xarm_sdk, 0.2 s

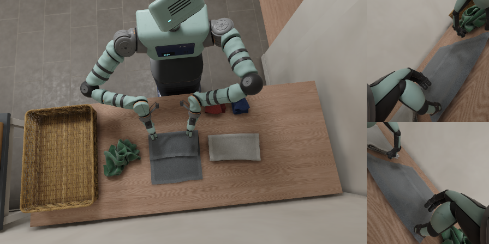R 483 -166 66, 21 4 -98, 96 18 22, 43, tips 13 12 105, 18 67 105, 3 67 106. L 487 34 67, 20 -5 -98, -94 26 -21, 42, tips 12 -12 105, 18 -67 105, 4 -67 105. Base. Camera 659 -4 1186, -20 1 -98, 10 99 -1
right.set_servo_cartesian([483.5, -166.3, 66.4, 167.4, -0.1, 100.6])
right.set_gripper_position(450)
right.move_thumb(12.7, 11.5, 104.6)
right.move_index(18.2, 66.6, 105.5)
right.move_middle(3.0, 66.9, 105.6)
left.set_servo_cartesian([486.9, 34.1, 66.8, -167.9, 0.2, -105.1])
left.set_gripper_position(446)
left.move_thumb(12.2, -12.0, 104.6)
left.move_index(18.2, -66.6, 105.3)
left.move_middle(3.5, -67.2, 105.3)
base.move(0.0, 0.0, 0.0)

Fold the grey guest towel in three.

right.set_servo_cartesian([484.5, -167.1, 54.1, 167.8, 0.1, 100.6])
right.set_gripper_position(454)
right.move_thumb(12.7, 11.7, 104.6)
right.move_index(18.2, 66.8, 105.5)
right.move_middle(3.1, 66.7, 105.5)
left.set_servo_cartesian([486.7, 34.9, 53.6, -167.9, -0.3, -105.6])
left.set_gripper_position(444)
left.move_thumb(12.3, -11.8, 104.6)
left.move_index(18.1, -66.8, 105.3)
left.move_middle(3.6, -67.1, 105.3)
